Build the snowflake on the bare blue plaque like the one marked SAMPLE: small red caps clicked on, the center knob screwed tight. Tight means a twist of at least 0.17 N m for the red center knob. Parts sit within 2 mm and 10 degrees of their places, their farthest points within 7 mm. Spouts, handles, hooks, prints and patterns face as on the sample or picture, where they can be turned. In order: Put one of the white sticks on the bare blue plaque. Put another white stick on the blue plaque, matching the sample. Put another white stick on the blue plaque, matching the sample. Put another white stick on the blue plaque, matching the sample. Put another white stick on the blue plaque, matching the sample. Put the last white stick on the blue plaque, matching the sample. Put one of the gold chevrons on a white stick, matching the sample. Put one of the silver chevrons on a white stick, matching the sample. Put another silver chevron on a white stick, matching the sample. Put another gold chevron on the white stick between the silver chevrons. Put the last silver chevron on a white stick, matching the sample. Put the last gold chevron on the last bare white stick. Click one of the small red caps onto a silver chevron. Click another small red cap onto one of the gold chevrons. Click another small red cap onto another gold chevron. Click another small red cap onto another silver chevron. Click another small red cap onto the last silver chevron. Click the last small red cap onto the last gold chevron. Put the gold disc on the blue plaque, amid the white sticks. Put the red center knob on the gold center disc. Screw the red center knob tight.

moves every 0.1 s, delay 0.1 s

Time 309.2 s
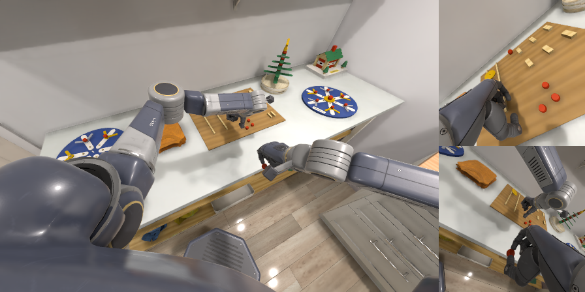C552 R537611316500600500466500594005t518532607i518560608m506546563r490543556l478542551e618552260 L526632390500600500545500411018t517476606i517430608m507456574r490460566l479461560e466563338 E520553

L527507502501503499500
L516503501501502499500
L506501500
hold
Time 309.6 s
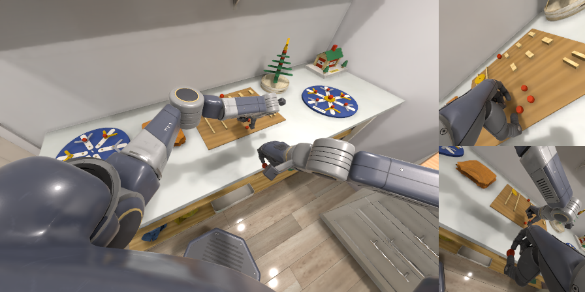C552 R537611316500600500466500594005t518532607i518560608m506546563r490543556l478542551e618552260 L534634391500600500542500409018t517476606i517430608m507456574r490460566l479461560e474564336 E520553

L499500499500500500500
hold
L499499499
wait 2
L498499500
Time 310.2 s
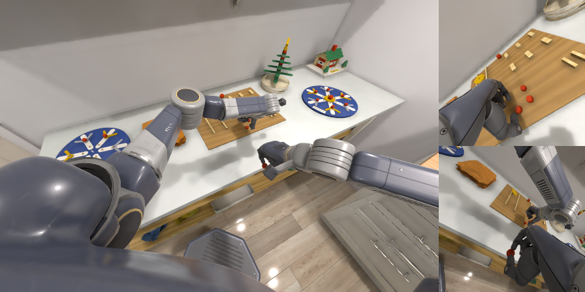C552 R537611316500600500466500594005t518532607i518560608m506546563r490543556l478542551e618552260 L534634391500600500542500409018t517476606i517430608m507456574r490460566l479461560e475564336 E520553

L497499500
hold
hold
hold
L500502499
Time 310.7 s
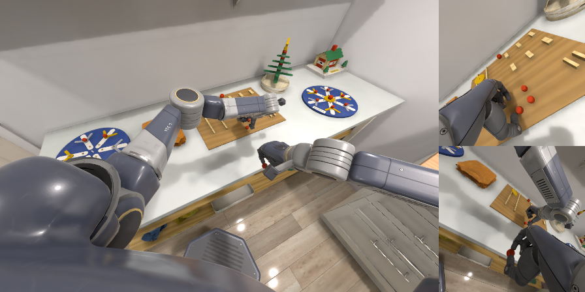C552 R537611316500600500466500594005t518532607i518560608m506546563r490543556l478542551e618552260 L534634391500600500542500409018t517476606i517430608m507456574r490460566l479461560e474564336 E520553

L500506499
L500510498
L499513498
L499512499
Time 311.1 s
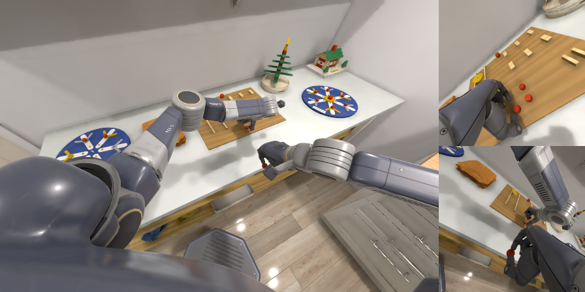C552 R537611316500600500466500594005t518532607i518560608m506546563r490543556l478542551e618552260 L534638391500600500542500409018t517476606i517430608m507456574r490460566l479461560e475567335 E520553

L499509499
L499506499
L499503499
hold
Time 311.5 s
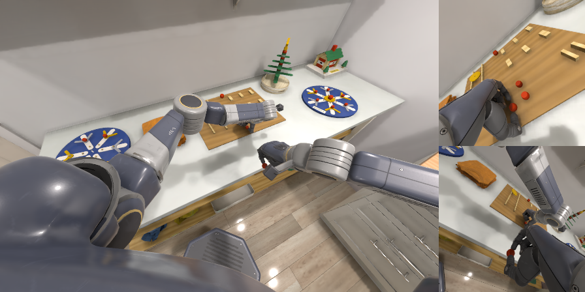C552 R537611316500600500466500594005t518532607i518560608m506546563r490543556l478542551e618552260 L534642391500600500542500409018t517476606i517430608m507456574r490460566l479461560e476569335 E520553

L499500499
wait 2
Lt500496500i500505499
Lt500495500
Li501505500
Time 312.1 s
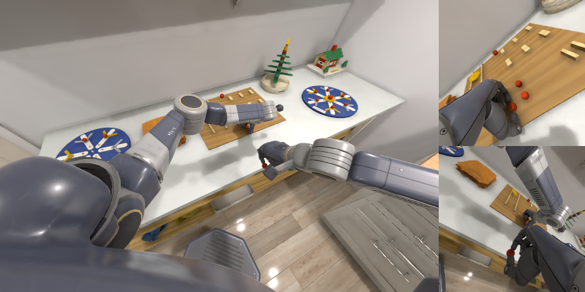C552 R537611316500600500466500594005t518532607i518560608m506546563r490543556l478542551e618552260 L534642391500600500542500409013t517473606i517434608m507456574r490460566l479461560e476569335 E520553

Li500505500
Lt500498500i500505500
Lt500498500i500505500
Lt500497500i500505500
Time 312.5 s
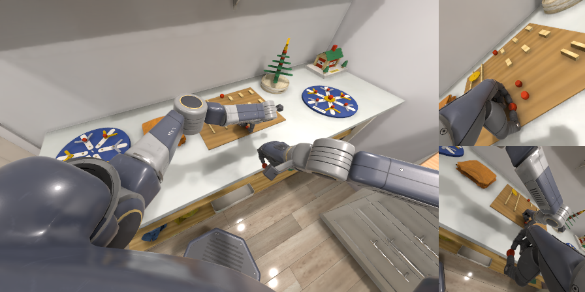C552 R537611316500600500466500594005t518532607i518560608m506546563r490543556l478542551e618552260 L534642391500600500542500409007t517470606i518440608m507456574r490460566l479461560e476569335 E520553

Lt500497500i500505500
Lt500500499i500501499
Lt501498498i501503497m500500498r500499498l500500498
Lt501495498i501505497m500500497r500500497l501500497
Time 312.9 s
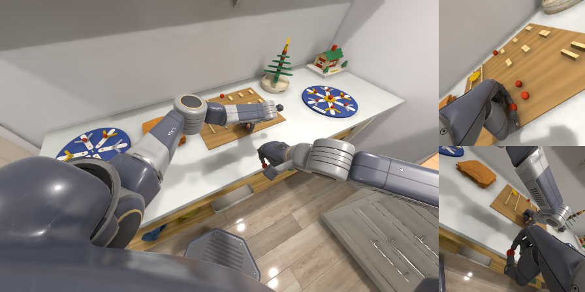C552 R537611316500600500466500594005t518532607i518560608m506546563r490543556l478542551e618552260 L534642391500600500542500409006t517469606i518441608m507456573r490460565l479461559e476569335 E520553

Lm500500497r500500497
Lt500495498m500500497r500500497l501499497
Li501506497m500500497r500500497
Lm500500497r500500497l500500498
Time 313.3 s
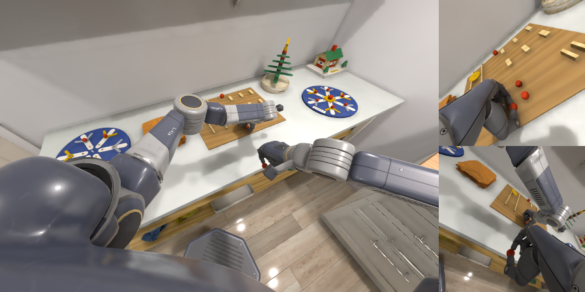C552 R537611316500600500466500594005t518532607i518560608m506546563r490543556l478542551e618552260 L534642391500600500542500409005t518468607i518441608m507456569r490460561l479460555e476569335 E520553

Lm500500497r500500497l500500498
hold
Lm500500497r500499497l500499498
hold
L499500499m500500497l500499498
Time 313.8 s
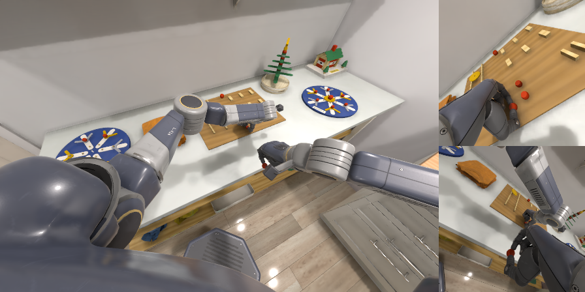C552 R537611316500600500466500594005t518532607i518560608m506546563r490543556l478542551e618552260 L534642391500600500542500409005t518468607i518441608m507456565r491459558l479460553e476569335 E520553

Lm500499498r499499499
hold
hold
L499499499t499496498r500498499l500499500
L499496499
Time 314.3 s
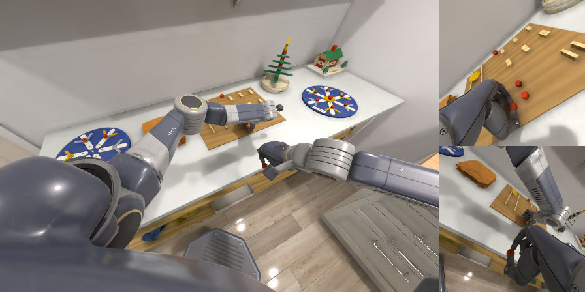C552 R537611316500600500466500594005t518532607i518560608m506546563r490543556l478542551e618552260 L534642391500600500542500409005t518468607i518441608m507455563r490458556l478459551e476569335 E520553

L499491499
L498487499
L493485498500499500500
L487484497500498500500
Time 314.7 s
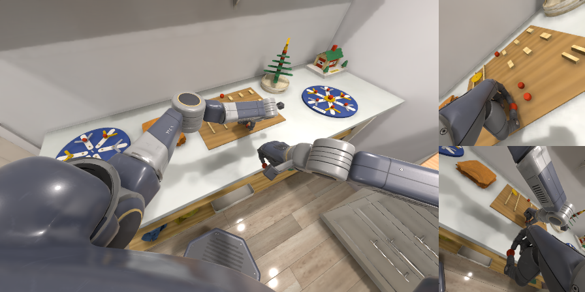C552 R537611316500600500466500594005t518532607i518560608m506546563r490543556l478542551e618552260 L533637390500600500543500410005t518468607i518441608m507455563r490457556l478458551e474567336 E520553

L475484494500496500500e476487507
L464484491500493500500e468486508
L454486489500491500500e460489507
L448487488499490500500e457491505
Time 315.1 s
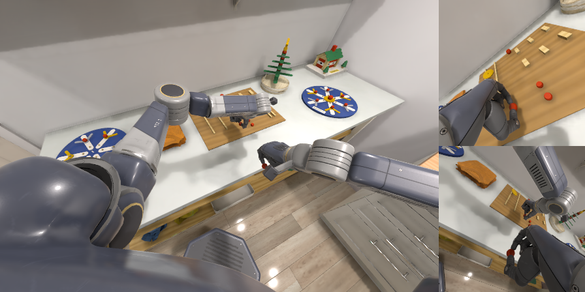C552 R537611316500600500466500594005t518532607i518560608m506546563r490543556l478542551e618552260 L519631387500600501551501414005t518468607i518441608m507455563r490457556l478458551e460561339 E520553

L446489488499490500500e456492502
L446491488499490500500e455493498
L446494487500490500500e458495496
L447496487500490500500e460496493
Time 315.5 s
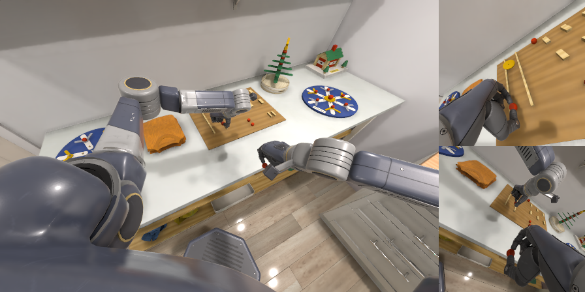C552 R537611316500600500466500594005t518532607i518560608m506546563r490543556l478542551e619552260 L496627382501600501564500423005t518468607i518441608m507455563r490457556l478458551e440558338 E520553

L447499487499489501500e459498490
L447499488500489500500e461497488
L447500487500490500500
L447499488499490501500
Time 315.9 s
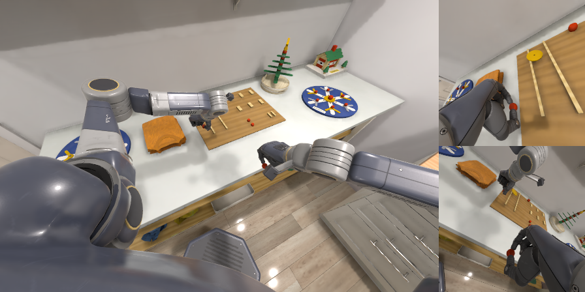C552 R537611316500600500466500594005t518532607i518560608m506546563r490543556l478542551e619552260 L473627377501600501575500434005t518468607i518441608m507455563r490457556l478458551e421557333 E520553

L447499488499490501500e463497480
L447500487500490500500e465496478
L447499487500490500500e466496475
L447499487500490500500e469495474
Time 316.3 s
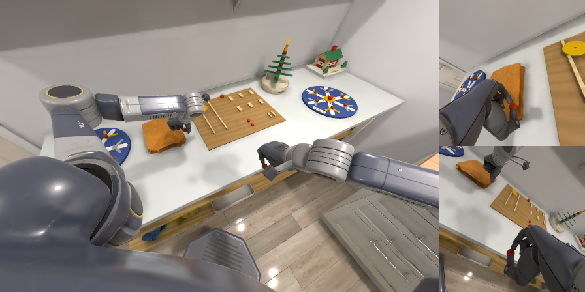C552 R537611316500600500466500594005t518532607i518560608m506546563r490543556l478542551e619552260 L450627372500600500584500446005t518468607i518441608m507455563r490457556l478458551e405555323 E520553

L448499487500490500500e472495473
L448499487500489501500e474496472
L447500487499489501500e476497471
L447499487500490500500e478496469
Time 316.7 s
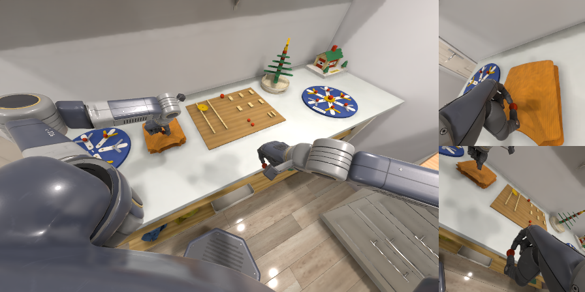C552 R537611316500600500466500594005t518532607i518560608m506546563r490543556l478542551e619552260 L426626367500600500592500460005t518468607i518441608m507455563r490457556l478458551e392553310 E520553

L447499487500490500500e480495469
L448499487500490501500e482496469
L448499487500490501500e486496472
L448500487500490500500e487497471
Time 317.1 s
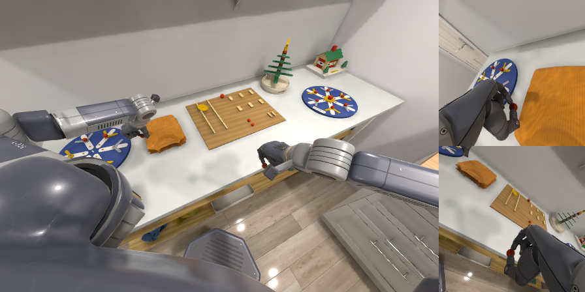C552 R538611316500600500466500594005t518532607i518560608m506546563r490543556l478542551e619552260 L403627362500600500597500474005t518468607i518441608m507455563r490457556l478458551e384551296 E520553

L447499487500490500500e489497472
L447499487500489500500e492499476
L448498488500489501500e494498480
L448499488500490501500e495500482
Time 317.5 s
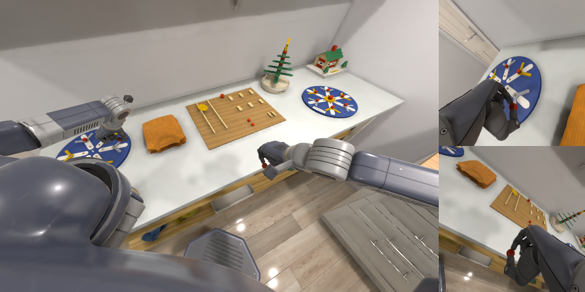C552 R538611316500600500466500594005t518532607i518560608m506546563r490543556l478542551e619552260 L380627357500600500600500490005t518468607i518441608m507455563r490457556l478458551e380550285 E520553

L448500487501490500500e496501484
L448501486501490500500e497502487
L448503487500490501500
L448507487500490501500
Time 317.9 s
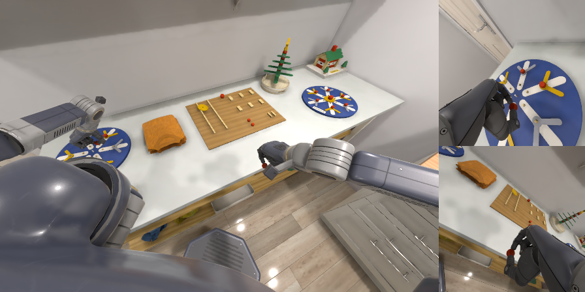C552 R538611316500600500466500594005t518532607i518560608m506546563r490543556l478542551e619552260 L357628352500600500600500506005t518468607i518441608m507455563r490457556l478458551e379551279 E520553

L449510487500490501500
L450512487500490500500e500513503
L454511489500491500500e502510507
L461510490500492501500e502511510
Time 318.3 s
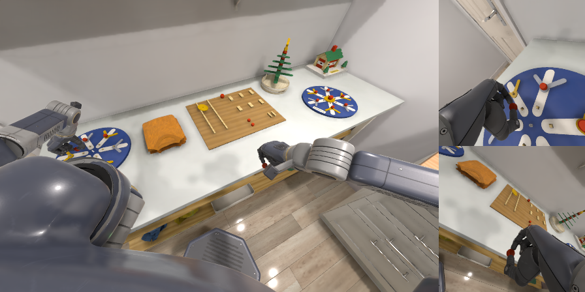C552 R538611316500600500466500594005t518532607i518560608m506546563r490543556l478542551e619552260 L335633347501600500598499520005t518468607i518441608m507455563r490457556l478458551e379557279 E520553

L473507493501495501500e502508506
L484503495501497501500e501506504
L493500497
hold
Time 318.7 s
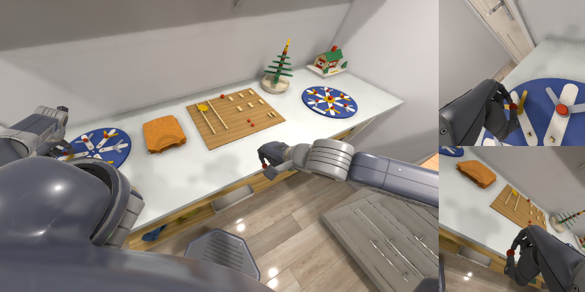C552 R538611316500600500466500594005t518532607i518560608m506546563r490543556l478542551e619552260 L326636345500600500597500526005t518468607i518441608m507455563r490457556l478458551e379560281 E520553

hold
hold
Lt498496497
hold
L502498499
